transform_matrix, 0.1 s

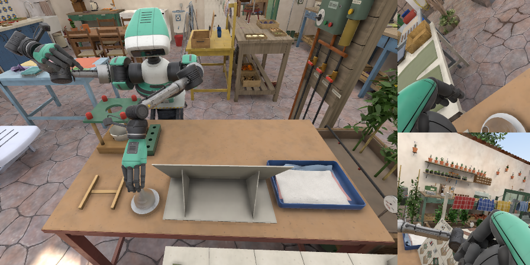R 509 -161 466, -6 70 -71, 61 58 53, 0, tips 21 44 80, 18 47 124, 6 44 75, -10 40 66, -22 38 59. L 754 38 170, 2 0 -100, -100 4 -2, 96, tips 15 10 124, 21 -101 126, 4 -103 125, -12 -104 121, -28 -102 103. Base. Camera 1163 283 696, -77 -3 -63, -2 100 -3
right matrix: -0.789 0.611 -0.056 0.509 0.403 0.584 0.704 -0.161 0.464 0.533 -0.707 0.466; gripper: 0.000; thumb: 0.021 0.044 0.080; index: 0.018 0.047 0.124; middle: 0.006 0.044 0.075; ring: -0.010 0.040 0.066; little: -0.022 0.038 0.059
left matrix: -0.044 -0.999 0.025 0.754 -0.999 0.043 -0.004 0.038 0.003 -0.025 -1.000 0.170; gripper: 0.096; thumb: 0.015 0.010 0.124; index: 0.021 -0.101 0.126; middle: 0.004 -0.103 0.125; ring: -0.012 -0.104 0.121; little: -0.028 -0.102 0.103
base: 0.000 0.000 0.000

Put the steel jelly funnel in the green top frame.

right matrix: -0.726 0.687 -0.018 0.517 0.449 0.493 0.745 -0.145 0.521 0.533 -0.667 0.481; thumb: 0.022 0.044 0.081; index: 0.017 0.048 0.124; ring: -0.010 0.040 0.067
left matrix: -0.009 -1.000 0.016 0.757 -1.000 0.009 -0.001 0.040 0.000 -0.016 -1.000 0.156; index: 0.021 -0.103 0.125; ring: -0.012 -0.104 0.122; little: -0.028 -0.103 0.104
